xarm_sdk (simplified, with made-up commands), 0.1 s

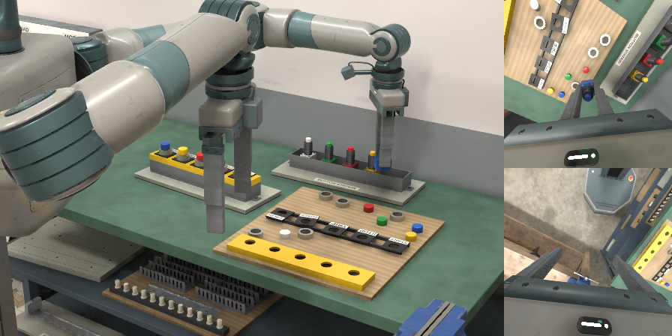R 495 -165 311, 0 0 -100, 0 100 0, 128. L 647 512 135, 0 0 -100, -33 94 0, 28. Base. Camera 807 -1221 820, -24 89 -38, 97 25 0
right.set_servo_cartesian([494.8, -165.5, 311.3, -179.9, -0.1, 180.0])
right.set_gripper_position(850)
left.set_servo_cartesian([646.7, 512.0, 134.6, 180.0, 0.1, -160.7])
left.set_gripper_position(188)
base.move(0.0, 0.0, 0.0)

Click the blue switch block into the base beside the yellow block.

right.set_servo_cartesian([495.0, -165.8, 311.3, -180.0, -0.1, 180.0])
left.set_servo_cartesian([650.9, 545.9, 134.1, 180.0, 0.1, -148.7])
left.set_gripper_position(0)
base.move(0.0, 0.1, 0.0)
